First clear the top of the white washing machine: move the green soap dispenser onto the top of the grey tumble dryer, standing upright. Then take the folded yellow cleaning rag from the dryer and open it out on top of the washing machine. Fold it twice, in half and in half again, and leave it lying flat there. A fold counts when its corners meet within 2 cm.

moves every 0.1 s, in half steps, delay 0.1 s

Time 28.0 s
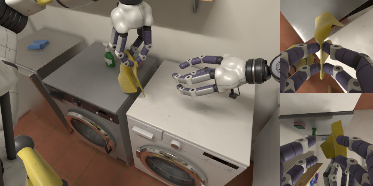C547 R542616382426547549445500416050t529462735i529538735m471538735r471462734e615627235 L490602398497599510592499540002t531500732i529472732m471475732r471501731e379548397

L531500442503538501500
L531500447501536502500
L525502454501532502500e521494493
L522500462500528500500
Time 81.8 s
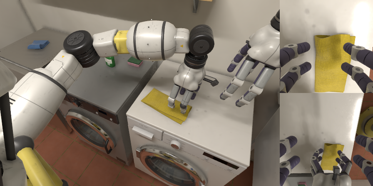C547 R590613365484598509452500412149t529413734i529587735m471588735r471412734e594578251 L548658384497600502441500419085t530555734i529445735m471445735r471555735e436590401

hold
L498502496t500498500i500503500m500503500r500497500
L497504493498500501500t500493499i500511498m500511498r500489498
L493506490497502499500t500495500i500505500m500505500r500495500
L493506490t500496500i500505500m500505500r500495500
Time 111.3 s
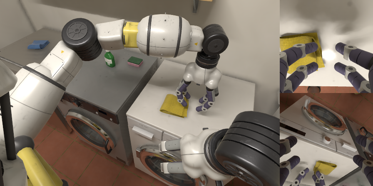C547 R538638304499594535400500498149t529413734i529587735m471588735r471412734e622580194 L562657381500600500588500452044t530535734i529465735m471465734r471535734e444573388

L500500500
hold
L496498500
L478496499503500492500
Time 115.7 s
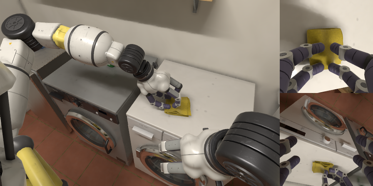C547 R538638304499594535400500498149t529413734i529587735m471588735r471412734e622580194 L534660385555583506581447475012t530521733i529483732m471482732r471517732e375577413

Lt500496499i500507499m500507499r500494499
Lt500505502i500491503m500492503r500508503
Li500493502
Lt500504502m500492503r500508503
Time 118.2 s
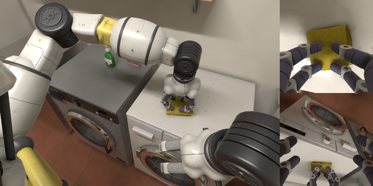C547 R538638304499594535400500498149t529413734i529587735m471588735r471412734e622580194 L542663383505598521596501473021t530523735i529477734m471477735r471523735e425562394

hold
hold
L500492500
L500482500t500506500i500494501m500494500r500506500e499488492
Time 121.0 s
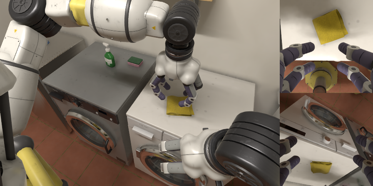C547 R538638304499594535400500498149t529413734i529587735m471588735r471412734e622580194 L532629368509598515588500452059t530542735i529458734m471457735r471543735e412549391

done
